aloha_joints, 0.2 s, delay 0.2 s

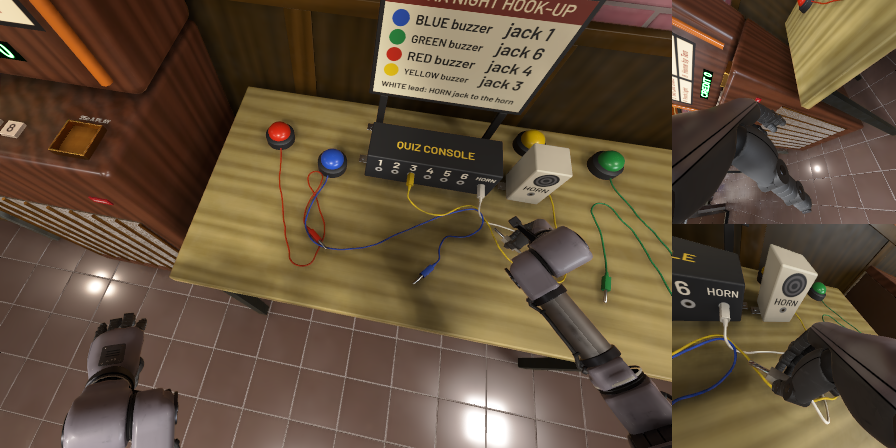R joints -19 41 109 8 -71 87, 379 -508 78, 11 17 -98, 43 -90 -10, 10, tips 15 34 124, 22 59 125, 5 59 125, -12 42 56, -28 40 51. L joints -28 15 133 -11 -67 1, 329 377 131, 4 40 -92, -100 7 -2, 96, tips 15 12 123, 26 -105 124, 5 -106 125, -16 -106 122, -40 -102 103. Torso joints 617. Base. Camera 217 -14 819, 39 -9 -92, -24 -97 0
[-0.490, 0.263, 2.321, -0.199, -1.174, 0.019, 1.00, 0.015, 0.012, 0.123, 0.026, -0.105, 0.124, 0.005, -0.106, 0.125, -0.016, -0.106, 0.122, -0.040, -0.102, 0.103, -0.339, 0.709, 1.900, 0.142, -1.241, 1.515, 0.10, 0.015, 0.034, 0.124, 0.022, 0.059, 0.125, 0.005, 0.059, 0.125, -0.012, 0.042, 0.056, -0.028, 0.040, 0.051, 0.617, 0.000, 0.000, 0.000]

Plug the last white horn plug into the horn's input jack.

[-0.489, 0.261, 2.321, -0.199, -1.175, 0.017, 1.00, 0.015, 0.012, 0.123, 0.026, -0.105, 0.124, 0.005, -0.106, 0.125, -0.016, -0.106, 0.122, -0.040, -0.102, 0.103, -0.053, 0.646, 1.614, 0.131, -1.498, 1.829, 0.00, 0.018, 0.061, 0.112, 0.021, 0.044, 0.119, 0.005, 0.045, 0.118, -0.012, 0.042, 0.056, -0.027, 0.040, 0.051, 0.617, 0.000, 0.000, 0.000]
